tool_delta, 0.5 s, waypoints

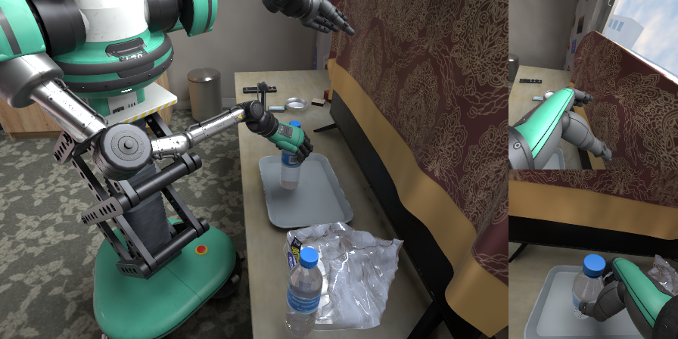R 112 548 840, 11 88 46, 98 -1 -22, 53, tips 19 13 124, 22 83 125, 5 80 125, -13 71 121, -27 77 109. L 233 216 909, 85 52 -4, -4 0 -100, 96, tips 15 12 123, 21 -106 124, 4 -106 125, -13 -107 122, -28 -104 102. Camera 695, 0 60 80, 100 0 0

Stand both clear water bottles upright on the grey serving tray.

R491500508501499502505t500497500i500503500m500502500r500506500l500503500 L500500501t500500500
